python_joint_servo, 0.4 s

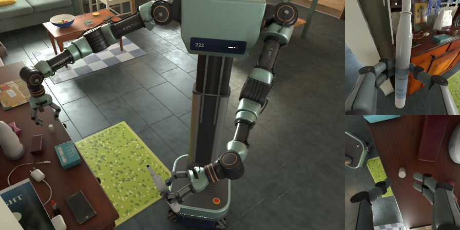R joints 8 65 52 -114 81 -159, 364 -725 1035, 0 1 -100, 56 -83 0, 46, tips 0 -32 145, 12 31 147, -12 31 147. L joints 45 -15 34 60 -58 -3, 686 -121 1095, 30 -88 -37, -95 -29 -9, 21, tips 0 19 144, 12 -19 146, -12 -19 146. Torso joints 912. Camera 1213 -17 1889, -75 -12 -65, -16 99 1
right.servo_j([0.134, 1.135, 0.907, -1.993, 1.416, -2.771])
right.gripper.move(0.046)
right.move_thumb(0.000, -0.032, 0.145)
right.move_index(0.012, 0.031, 0.147)
right.move_middle(-0.012, 0.031, 0.147)
left.servo_j([0.788, -0.258, 0.602, 1.042, -1.004, -0.059])
left.gripper.move(0.021)
left.move_thumb(0.000, 0.019, 0.144)
left.move_index(0.012, -0.019, 0.146)
left.move_middle(-0.012, -0.019, 0.146)
torso.move(0.912)

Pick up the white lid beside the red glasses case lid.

right.servo_j([0.119, 1.140, 0.922, -1.983, 1.413, -2.759])
left.servo_j([0.787, -0.258, 0.604, 1.042, -1.005, -0.058])
left.gripper.move(0.006)
left.move_thumb(0.000, -0.006, 0.132)
left.move_index(0.012, 0.003, 0.138)
left.move_middle(-0.012, 0.002, 0.138)
